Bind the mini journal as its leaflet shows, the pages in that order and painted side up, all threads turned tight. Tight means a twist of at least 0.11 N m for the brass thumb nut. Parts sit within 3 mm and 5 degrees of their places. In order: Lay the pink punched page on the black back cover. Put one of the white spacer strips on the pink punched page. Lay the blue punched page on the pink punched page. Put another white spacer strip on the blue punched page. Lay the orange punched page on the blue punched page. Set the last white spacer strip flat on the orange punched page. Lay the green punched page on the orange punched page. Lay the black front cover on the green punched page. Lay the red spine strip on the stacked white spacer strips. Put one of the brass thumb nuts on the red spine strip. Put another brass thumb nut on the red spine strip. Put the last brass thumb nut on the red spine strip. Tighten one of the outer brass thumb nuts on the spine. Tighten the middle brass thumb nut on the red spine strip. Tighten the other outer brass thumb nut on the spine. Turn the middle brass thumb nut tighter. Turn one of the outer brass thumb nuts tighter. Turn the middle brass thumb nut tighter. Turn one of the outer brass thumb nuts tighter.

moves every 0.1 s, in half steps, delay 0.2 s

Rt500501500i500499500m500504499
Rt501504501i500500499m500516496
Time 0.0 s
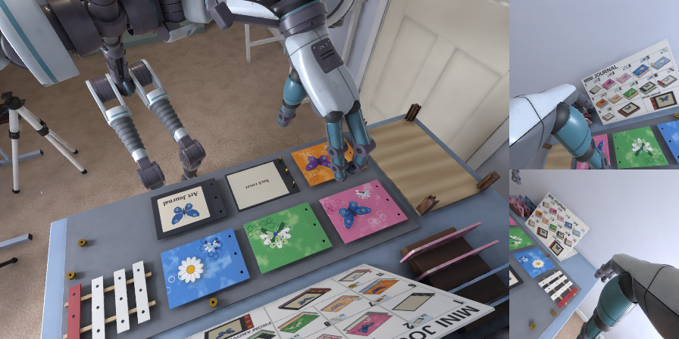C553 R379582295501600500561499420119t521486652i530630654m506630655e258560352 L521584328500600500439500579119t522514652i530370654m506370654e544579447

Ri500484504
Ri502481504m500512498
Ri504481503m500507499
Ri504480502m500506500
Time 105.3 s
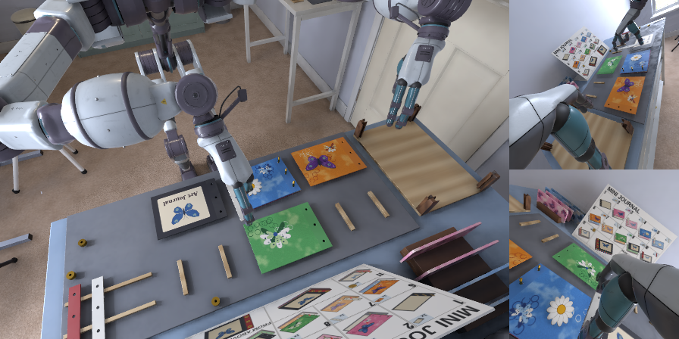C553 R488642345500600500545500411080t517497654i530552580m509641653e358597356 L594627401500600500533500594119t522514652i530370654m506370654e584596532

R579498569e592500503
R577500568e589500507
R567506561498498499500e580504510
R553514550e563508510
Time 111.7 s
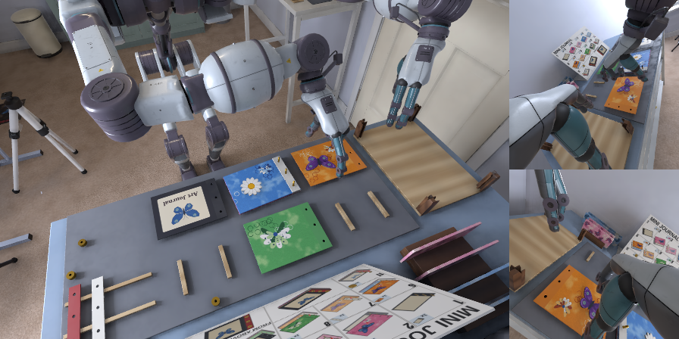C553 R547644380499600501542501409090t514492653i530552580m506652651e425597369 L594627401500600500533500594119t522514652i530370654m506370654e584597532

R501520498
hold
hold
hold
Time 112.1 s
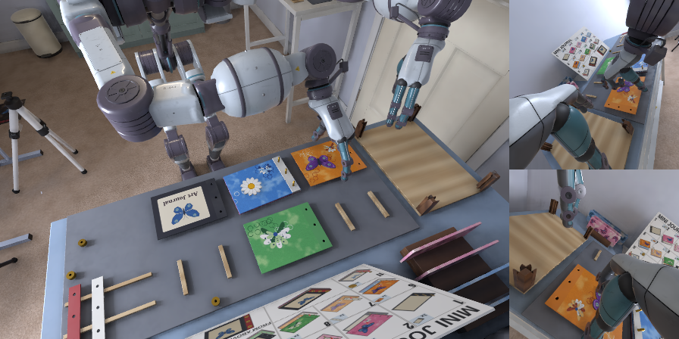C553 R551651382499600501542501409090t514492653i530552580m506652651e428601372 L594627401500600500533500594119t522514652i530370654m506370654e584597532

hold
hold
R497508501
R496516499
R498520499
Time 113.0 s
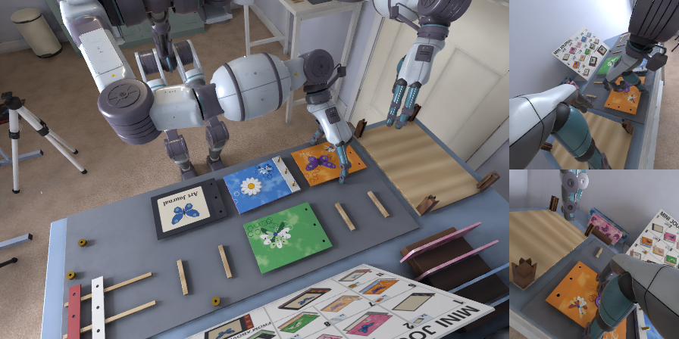C553 R550655382499600501542501409090t514492653i530552580m506652651e428603372 L594627401500600500533500594119t522514652i530370654m506370654e584597532

hold
Rt501500500m500500499
hold
Rt503507500m500491502
Rt503505500m500482506
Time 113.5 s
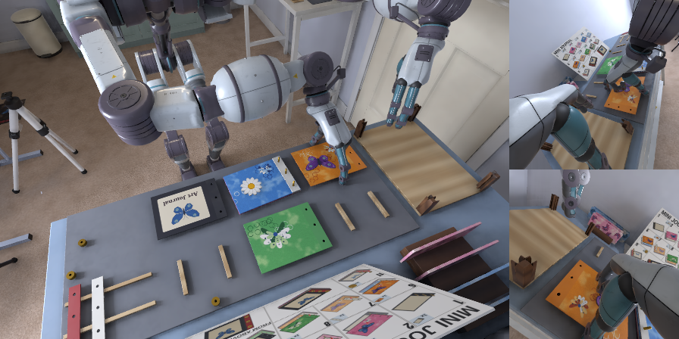C553 R550656382499600501542501409090t513491652i530552580m506652650e428604372 L594627401500600500533500594119t522514652i530370654m506370654e584597532

Rt504508500m500481506
Rt505514500m500481505
Rt505516500m500481505
Rt505515499m500481504
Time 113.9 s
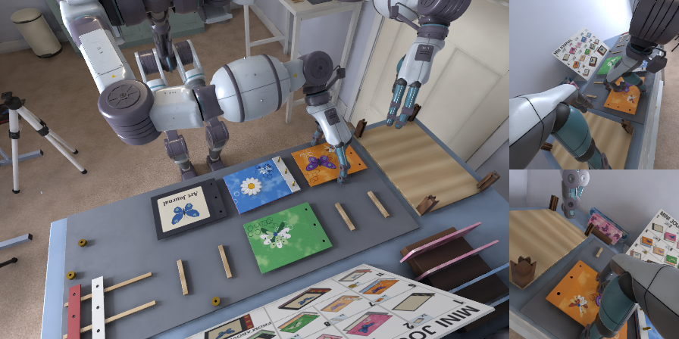C553 R550655381500600500542500409082t516495652i530552580m506644653e428604372 L594626401500600500533500594119t522514652i530370654m506370654e584597532

Rt505512499
Rt504510500
Rt502509501m501481504
Rt500509502
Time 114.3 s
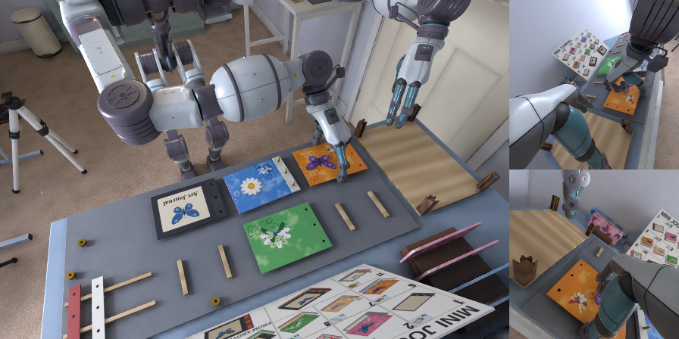C553 R550655382500600501543501410077t520501652i530552580m505644653e428604372 L594626402500600500533500594119t522514652i530370654m506370654e584597532

Rt499509502m501481504
Rt499510503m502481504
hold
R501508503
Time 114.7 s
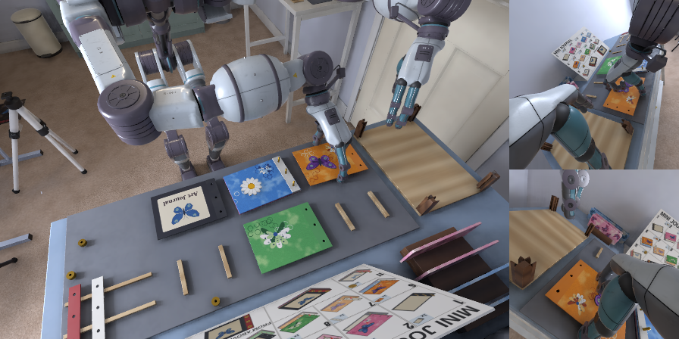C553 R550655381500600500542500409079t521498653i530552580m505642653e428604372 L594626401500600500533500594119t522514652i530370654m506370654e584597532

R501496503e503488499
R499476502
R494448498t499511502m499497501
R480434494t499507501m498502499
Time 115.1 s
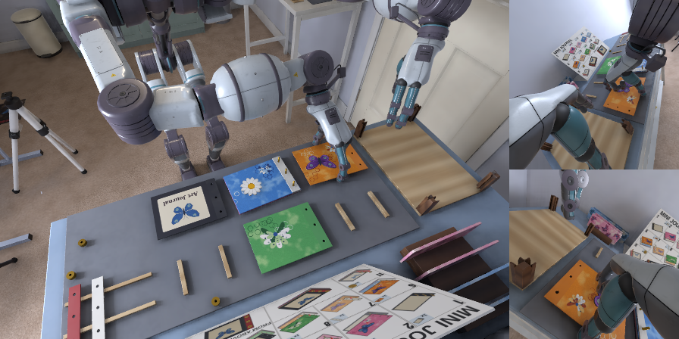C553 R550654382499600501542501409079t521496654i530552580m507640654e428603372 L594627401500600500533500594119t522514652i530370654m506370654e584597532

R447450479m499509498e451476472
R418476467500498500500m500504499e421486460
R436496474
R473502489
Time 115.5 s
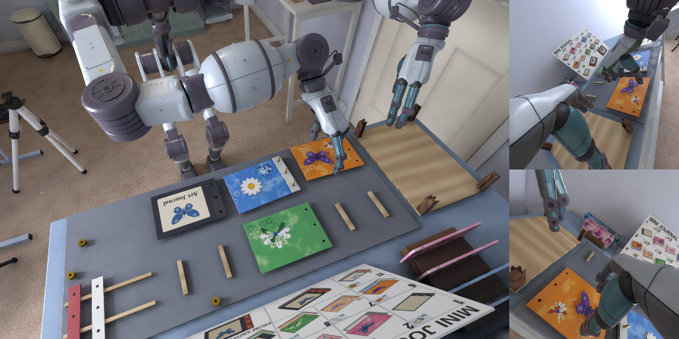C553 R543643379500600500542500409068t520506655i530552580m506637654e423597369 L594627402499600500533500594119t522514652i530370654m506370654e584596532

hold
hold
hold
hold
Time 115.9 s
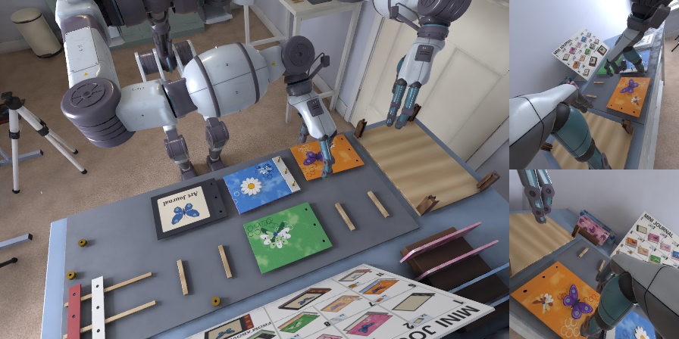C553 R537643377500600500543500410069t519506655i530552580m506639654e415597365 L594627401500600500533500594119t522514652i530370654m506370654e584597532

R512500503
R528502512
R547504519
R556510520500498500500
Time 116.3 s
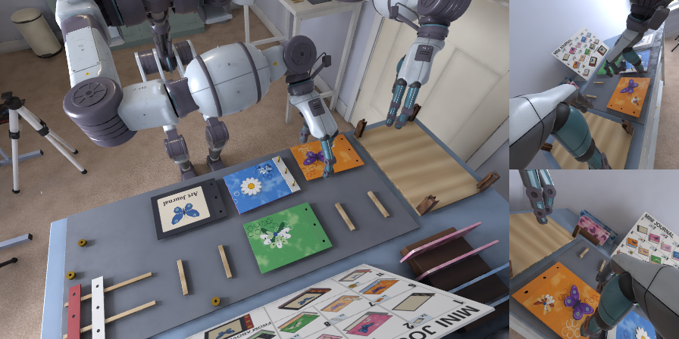C553 R539643377500600501543501410069t519506655i530552580m506639654e416597365 L594626401500600500533500594119t522514652i530370654m506370654e584597532

R548522518e545504523
R533534512
R516534506
R503528502
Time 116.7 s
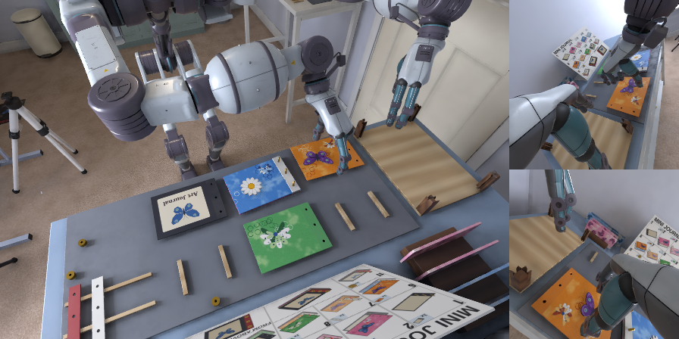C553 R549646381499600501543501410069t519506655i530552580m506639654e426598370 L594627402500600500533500594119t522514652i530370654m506370654e584597532

R498514499
hold
hold
Rt498485498m500513497
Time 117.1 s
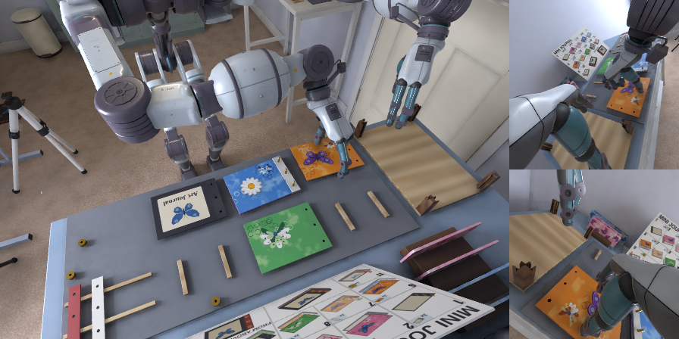C553 R550651382500600501544501410069t519506655i530552580m506639654e427601371 L594627401500600500533500594119t522514652i530370654m506370654e584597532

hold
Rm500510497
Rt499496499
hold
hold
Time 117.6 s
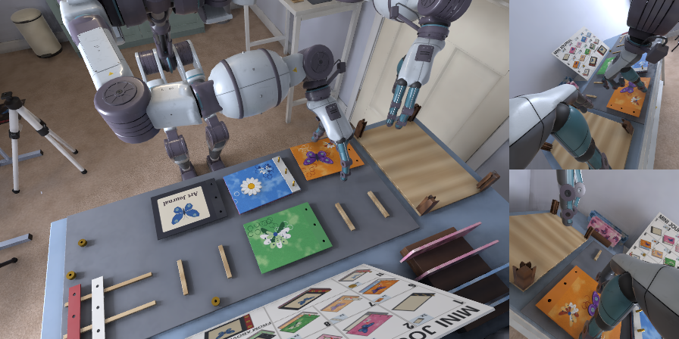C553 R550651382500600501544501410089t518492653i530552580m506651651e427601371 L594627401500600500533500594119t522514652i530370654m506370654e584597532

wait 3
R499504509500504500500
R496506517500508500500
R496510521500508500500
R496512517500506500500
R498514511
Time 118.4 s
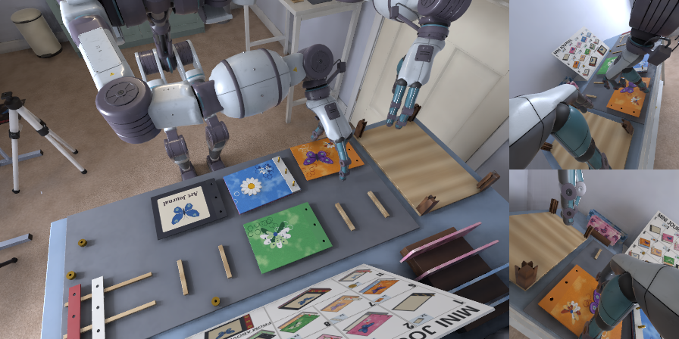C553 R549652383500600501541501409090t517491653i530552580m506651651e428602372 L594627401500600500533500594119t522514652i530370654m506370654e584597532

R501514503
R500514500
R500514500
Re500496500
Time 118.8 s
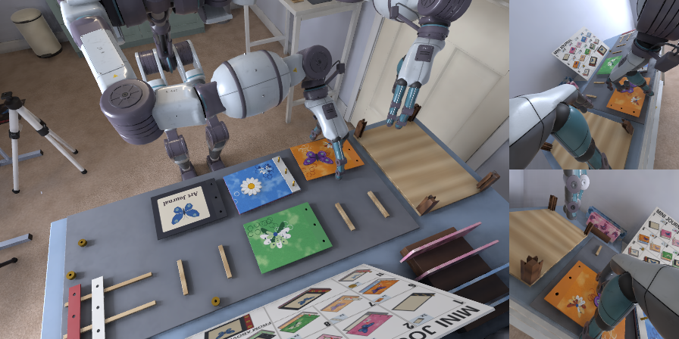C553 R549654386500600501539501408090t517491653i530552580m506651651e429604372 L594627401500600500533500594119t522514652i530370654m506370654e584597532

R500506500
hold
Rt500501500
Rt502504500m500489503
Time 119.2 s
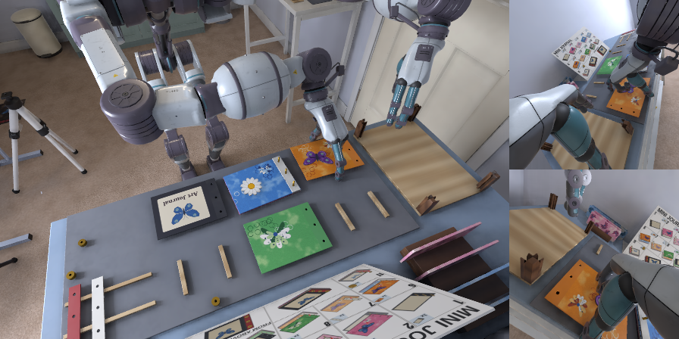C553 R549656386500600501538501408091t517491653i530552580m506652650e429603372 L594626401500600500533500594119t522514652i530370654m506370654e584597532

Rm500485505
Rt503508500
Rt504513500m500488504
Rt504515500
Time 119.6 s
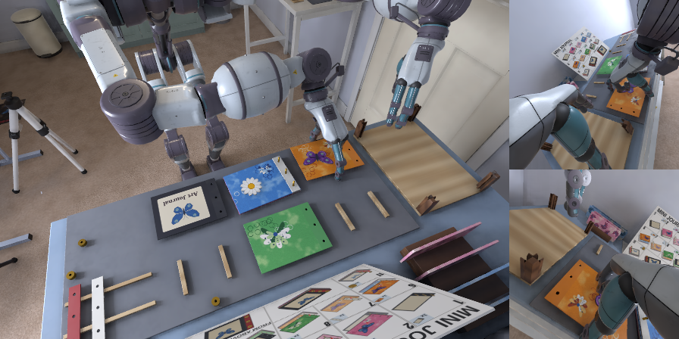C553 R549656385500600500539500408089t517491652i530552580m506649651e429603372 L594627401500600500533500594119t522514652i530370654m506370654e584597532

R499508502502500501500t504515499
Rt503511500
Rt500499501
R503508495t500497502
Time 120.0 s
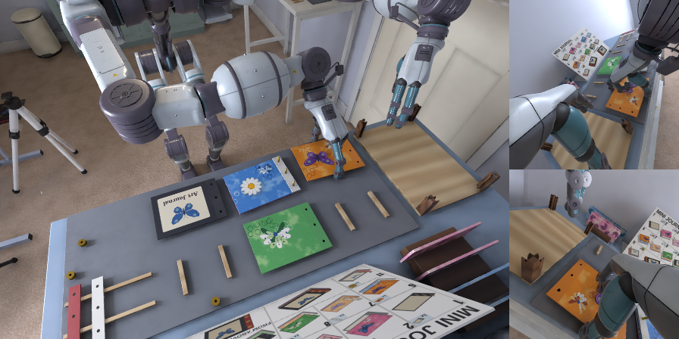C553 R549655386500600500539500408078t520500652i530552580m506646652e429603372 L594626402500600500533500594119t522514652i530370654m506370654e584597532

Rt499498502
hold
Rt500504501
Rt500506500
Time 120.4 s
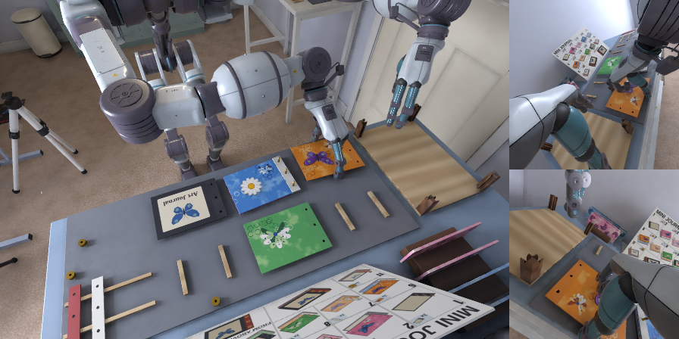C553 R549655385500600500539500408080t520497654i530552580m506643653e429603372 L594626401500600500533500594119t522514652i530370654m506370654e584597532

Rm500494501
Rt501506499m500491501
Rt501509499m501489502
Rt502511499m501485503
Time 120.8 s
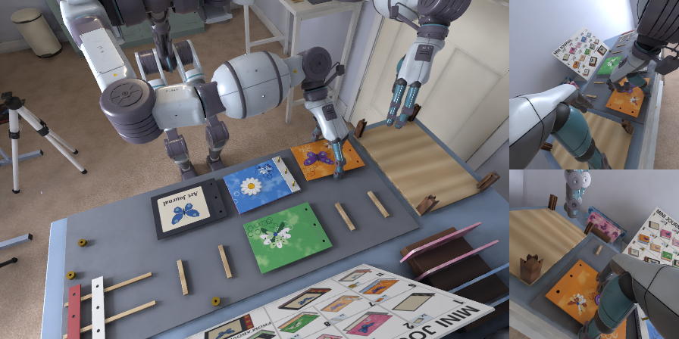C553 R549655385500600500539500408080t520498654i530552580m506644653e429603372 L594626401500600500533500594119t522514652i530370654m506370654e584597532

Rm501481504
hold
Rt500509500m501481504
Rt499509501
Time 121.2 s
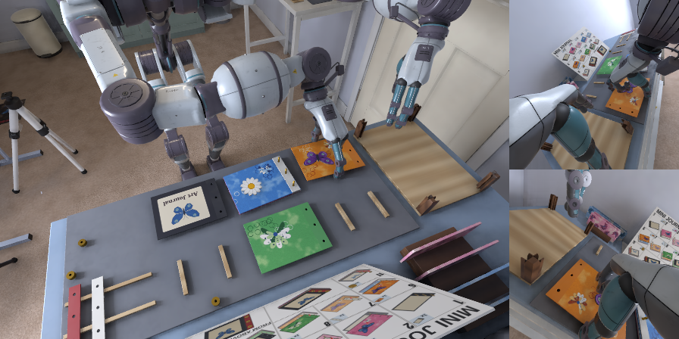C553 R549655386500600500539500408078t521500653i530552580m506644652e429603372 L594626402500600500533500594119t522514652i530370654m506370654e584597532

hold
Rt499511502m501481504
hold
hold
Rt498503500m500495502
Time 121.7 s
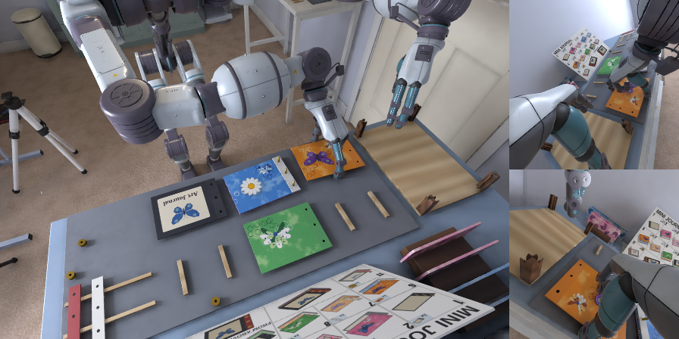C553 R549655385500600500539500408079t520498653i530552580m506643652e429603372 L594626401500600500533500594119t522514652i530370654m506370654e584597532

R499506502t498505500m500492503
R499496502t498506500m500488505
R500480500t498508500m500485505
R500456500t499510501m500483504
R493438496t499513502m501483503
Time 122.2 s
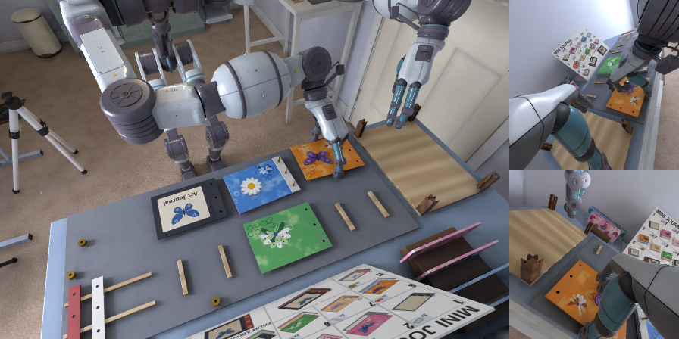C553 R549655386500600500539500408080t519496652i530552580m506642654e429603372 L594627401500600500533500594119t522514652i530370654m506370654e584597532

R465448484500498500500t499515502m501484503e467470478
R432468469t499518503e433480463
R411486457500496500500t499520503m502486502e413492457
R407496455502496501500e405500459
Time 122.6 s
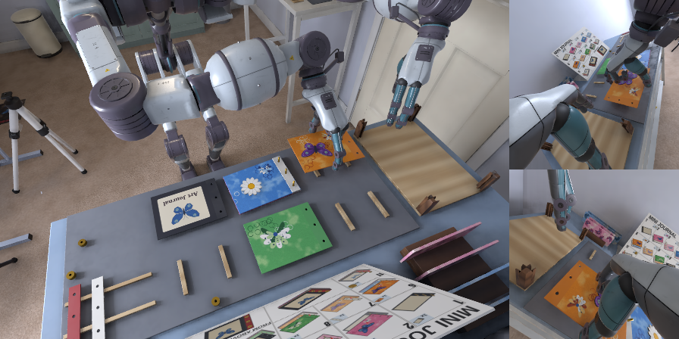C553 R544644384500600500539500408080t519496653i530552580m505640654e426598370 L594627402499600500533500594119t522514652i530370654m506370654e584597532

R406502457502496501500e402504464
R408500458502496501500e401502468
R406500457502496501500e396504472
R406502457502496501500e396502476
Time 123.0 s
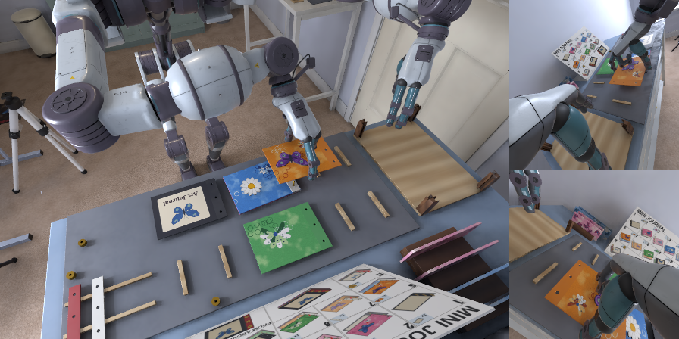C553 R525643374500600500542500409079t519498654i530552580m507642653e407598362 L594627401500600500533500594119t522514652i530370654m506370654e584597532

R406502457501496503500e397500482
R411500457499496502500e401500487
R423500464500496500500e407500491
R437504472502496501500
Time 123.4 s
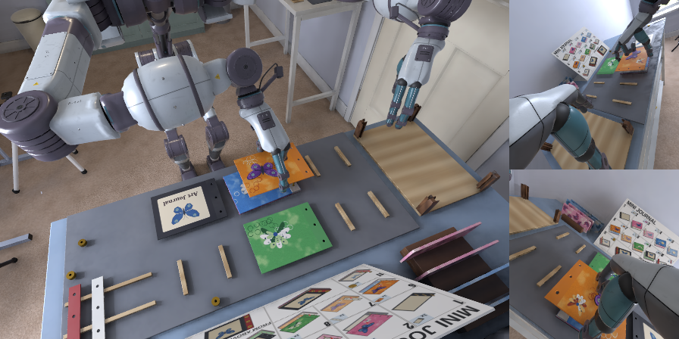C553 R505643365500600500545500411079t519498654i530552580m507642653e385598357 L594627401500600500533500594119t522514652i530370654m506370654e584597532

R462510482
R482516491
R495512497
hold
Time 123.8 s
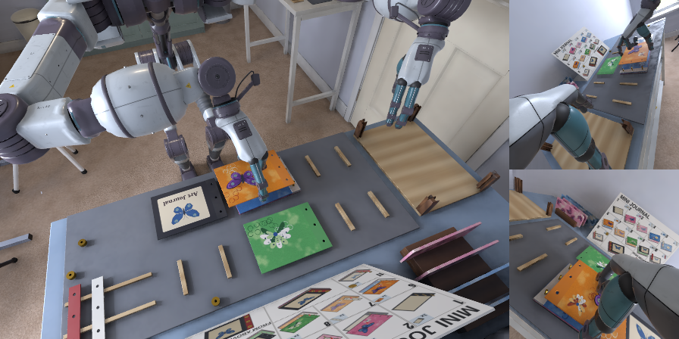C553 R494645360500600500547500412079t519498654i530552580m507642653e369599355 L594626401500600500533500594119t522514652i530370654m506370654e584597532

hold
hold
hold
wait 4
R502500501
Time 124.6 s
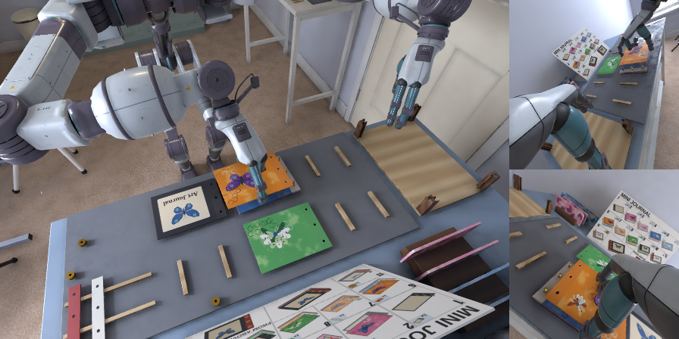C553 R494646360500600500547500412079t519498654i530552580m507642653e369600356 L594627401500600500533500594119t522514652i530370654m506370654e584597532

R505502503
R509502504
R511502505
R511502505
R511502505
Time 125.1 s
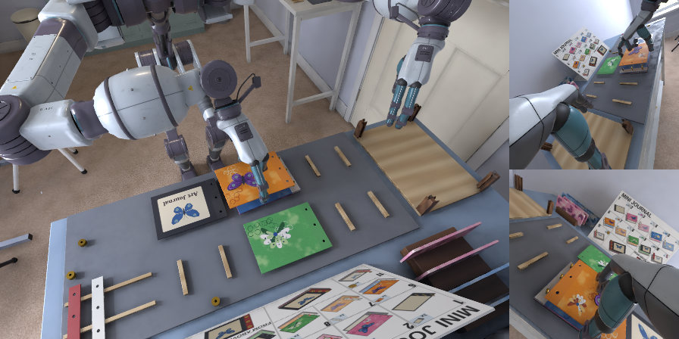C553 R495646361500600500547500412079t519498654i530552580m507642653e370600356 L594627401500600500533500594119t522514652i530370654m506370654e584597532

R509502504
R509502504
R509502504
R511504505
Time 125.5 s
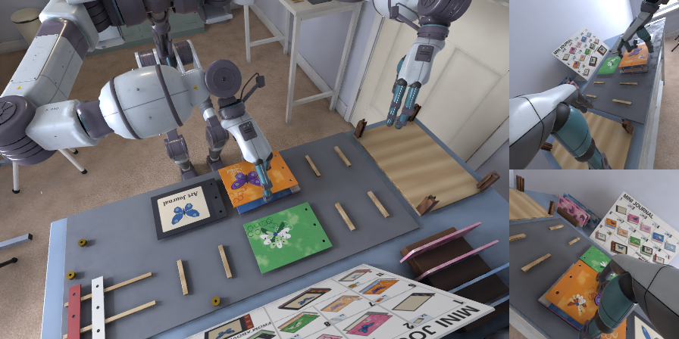C553 R497646362500600500547500412079t519498654i530552580m507642653e372600356 L594627401500600500533500594119t522514652i530370654m506370654e584597532

R508504503
R505506503500498500500
R502506501
R500508500e500498500
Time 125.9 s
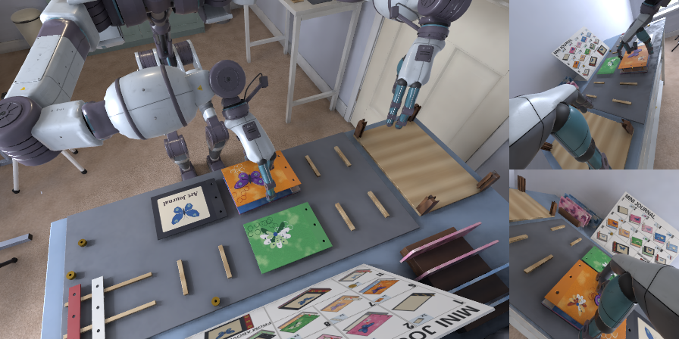C553 R499647362500600500547500412079t519498654i530552580m507642653e374601356 L594627401500600500533500594119t522514652i530370654m506370654e584597532

R500508500
R500508500
R499508502
R500510500
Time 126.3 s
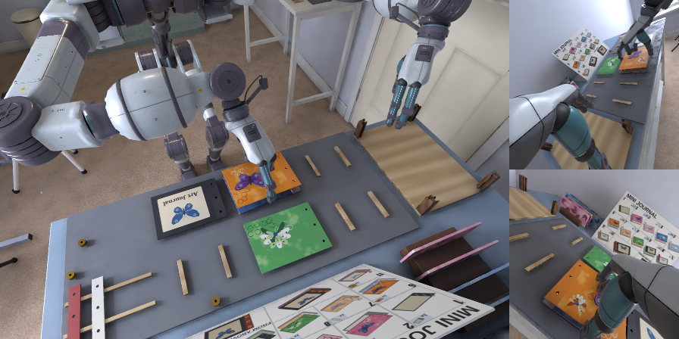C553 R499649362500600500547500412079t519498654i530552580m507642653e374601356 L594627401500600500533500594119t522514652i530370654m506370654e584597532

R500508500
hold
hold
hold
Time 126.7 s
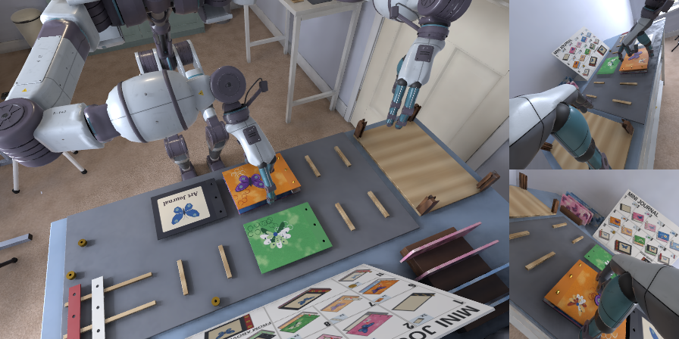C553 R499651362500600500547500412079t519498654i530552580m507642653e374602356 L594627401500600500533500594119t522514652i530370654m506370654e584597532

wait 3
R500504500
R500506500
R500510500
R500510500
R500510500
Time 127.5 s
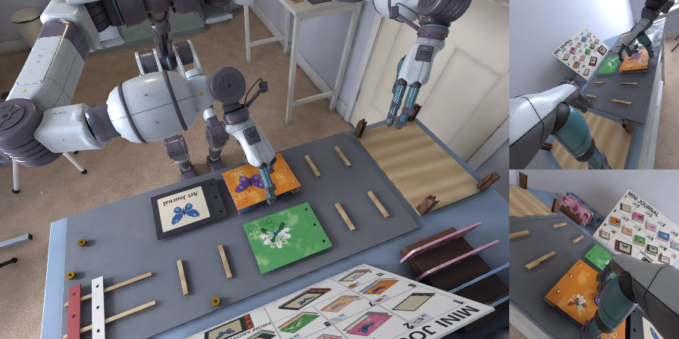C553 R499651362500600500547500412079t519498654i530552580m507642653e374603356 L594627401500600500533500594119t522514652i530370654m506370654e584597532

R500508500
R500508500
R500500500
hold
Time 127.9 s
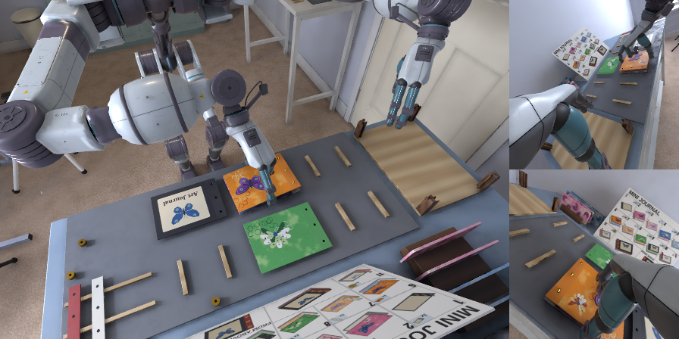C553 R499653362500600500547500412079t519498654i530552580m507642653e374604356 L594627401500600500533500594119t522514652i530370654m506370654e584597532

hold
hold
hold
hold
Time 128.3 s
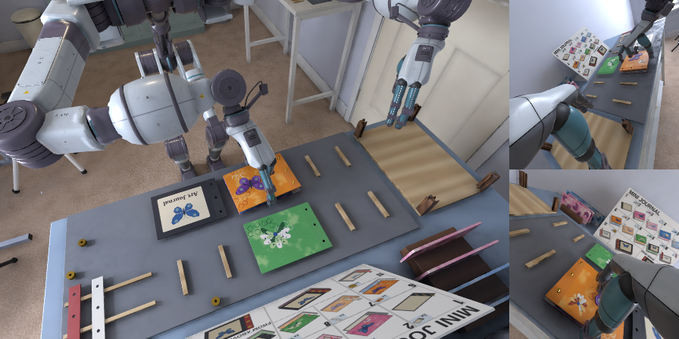C553 R499653362500600500547500412079t519498654i530552580m507643653e374604356 L594627401500600500533500594119t522514652i530370654m506370654e584597532

hold
R502500501t496496500m500512497
Rt496500501m500515495
Rt497505501m500518492
Rt499499500m500507497
Rt500496499m500497501
Rt500491498m500493504
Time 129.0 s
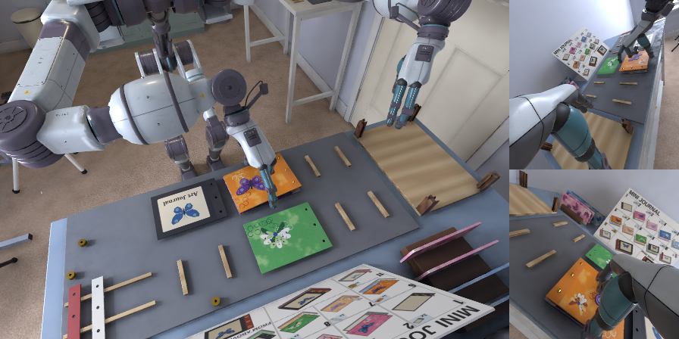C553 R500653363500600500547500412086t515498654i530552580m507657648e374604356 L594627401500600500533500594119t522514652i530370654m506370654e584597532

Rt500495499m500494503
Rm499497502
Rt499500500
hold
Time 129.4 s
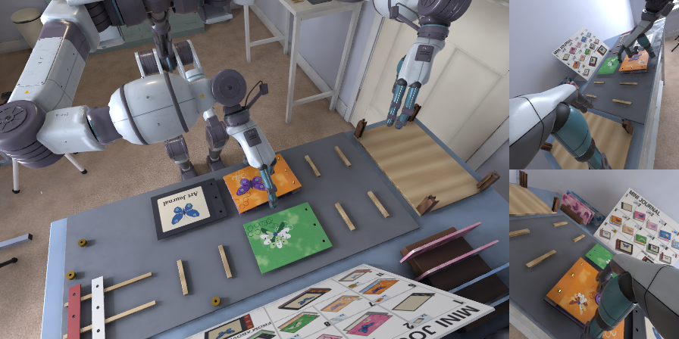C553 R500653362500600500547500412090t515492653i530552580m507653650e374604356 L594627401500600500533500594119t522514652i530370654m506370654e584597532

hold
R500482500
R497464498
R483448486
R465446470e462468496
